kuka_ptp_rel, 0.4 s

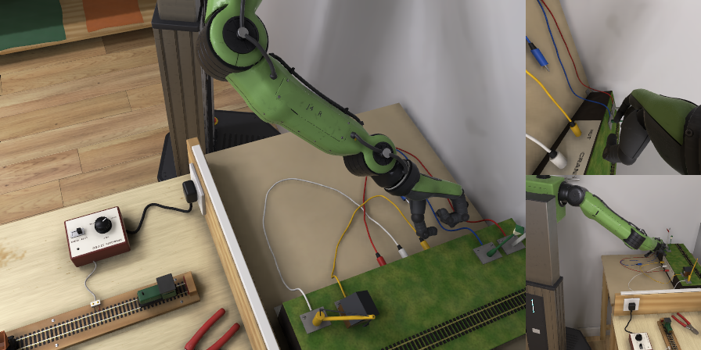R joints -21 62 77 -2 15, 444 -618 120, 39 -61 -69, 90 42 14, 13, tips 17 27 106, 18 67 108, 6 44 74, -10 40 66. Torso joints 821. Base. Camera 76 -1001 841, 4 55 -83, 100 4 7

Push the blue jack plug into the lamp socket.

PTP_REL {A1 -2.65, A2 -4.75, A3 9.98, A4 -7.91, A5 -7.65}
GRIP(12.9)
